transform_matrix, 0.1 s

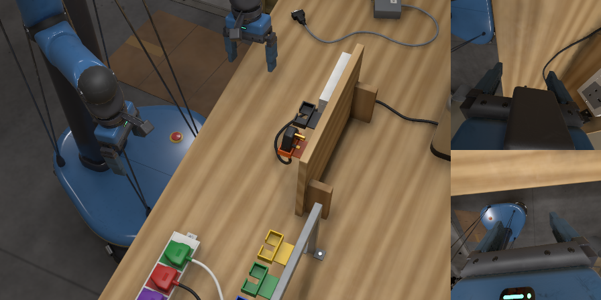R 301 -338 982, 12 3 -99, 9 -100 -2, 94. L 440 5 983, 15 -16 -98, 99 -3 16, 94. Base. Camera 903 -990 2241, -27 49 -83, 90 43 -4
right matrix: 0.989 0.091 0.117 0.301 0.088 -0.996 0.031 -0.338 0.120 -0.020 -0.993 0.982; gripper: 0.094
left matrix: 0.059 0.987 0.150 0.440 0.986 -0.034 -0.161 0.005 -0.154 0.157 -0.976 0.983; gripper: 0.094
base: 0.000 0.000 0.000

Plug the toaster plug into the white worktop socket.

right matrix: 0.989 0.091 0.113 0.305 0.088 -0.996 0.028 -0.336 0.115 -0.018 -0.993 0.982
left matrix: 0.058 0.988 0.145 0.443 0.986 -0.034 -0.163 0.007 -0.156 0.153 -0.976 0.982
base: -0.001 0.000 0.000
